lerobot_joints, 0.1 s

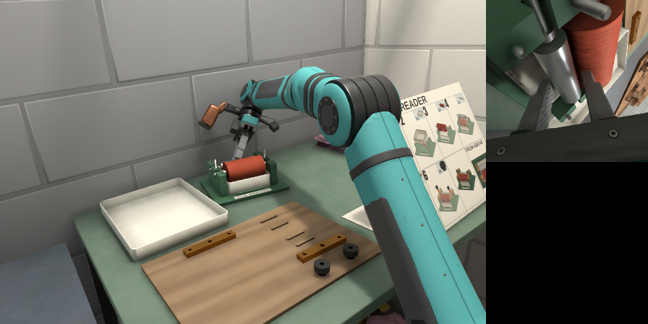R joints 22 35 65 33 114 -78, 857 -196 884, -31 67 -68, -76 25 60, 35. Base. Camera 59 404 1256, 74 -57 -36, -64 -77 -8
{"j1.pos": 21.7, "j2.pos": 35.2, "j3.pos": 65.4, "j4.pos": 33.2, "j5.pos": 113.5, "j6.pos": -78.5, "grip.pos": 32, "forward.pos": 0.0, "left.pos": 0.0, "turn_left.pos": 0.0}

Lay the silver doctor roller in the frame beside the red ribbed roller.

{"j1.pos": 21.8, "j2.pos": 35.5, "j3.pos": 65.2, "j4.pos": 33.3, "j5.pos": 114.0, "j6.pos": -78.3, "grip.pos": 30, "forward.pos": -0.3, "left.pos": 0.0, "turn_left.pos": 0.0}
